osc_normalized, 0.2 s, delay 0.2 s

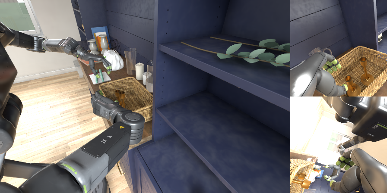R 368 -138 237, 44 86 -25, -86 48 16, 44, tips 15 17 124, 21 76 126, 4 76 125, -12 77 122, -27 79 109. L 420 139 234, 16 -39 -90, -92 27 -28, 47, tips 15 -16 124, 21 -78 126, 4 -77 125, -12 -78 122, -27 -80 109. Camera 283 -618 584, 38 72 -57, 88 -48 -2

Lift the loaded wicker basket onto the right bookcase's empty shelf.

[0.009, 0.078, -0.028, 0.021, 0.398, -0.404, 0.08, 0.000, 0.000, 0.000, 0.000, 0.000, 0.000, 0.000, 0.000, 0.000, 0.000, 0.000, 0.000, 0.000, 0.000, 0.000, -0.044, 0.018, -0.079, 0.006, -0.075, -0.023, 0.03, 0.000, 0.000, 0.000, 0.000, 0.000, 0.000, 0.000, 0.000, 0.000, 0.000, 0.000, 0.000, 0.000, 0.000, 0.000]
